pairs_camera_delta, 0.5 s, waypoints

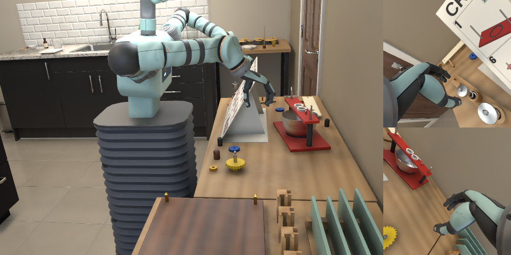R 204 -76 1120, 7 93 37, 100 -9 3, 46, tips 12 10 105, 20 68 106, 5 69 105. L 287 -277 1865, 7 93 36, -99 2 15, 50, tips 13 -8 105, 21 -71 106, 5 -71 105. Base. Camera 605, -7 -93 -36

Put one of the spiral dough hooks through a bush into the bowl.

R: position x=+1 y=+0 z=+0 rotation rx=+0.0 ry=+0.0 rz=+0.1 grip=+1 thumb thumb_x=+0 thumb_y=+0 thumb_z=+0 index index_x=+0 index_y=+0 index_z=+0 middle middle_x=+0 middle_y=-1 middle_z=+0 | L: position x=+1 y=+4 z=+2 rotation rx=-0.1 ry=+0.0 rz=+0.0 grip=+1 thumb thumb_x=+0 thumb_y=+1 thumb_z=+0 index index_x=+0 index_y=+0 index_z=+0 middle middle_x=+0 middle_y=+0 middle_z=+0 | base forward=+0 left=+0 turn_left=+0.0
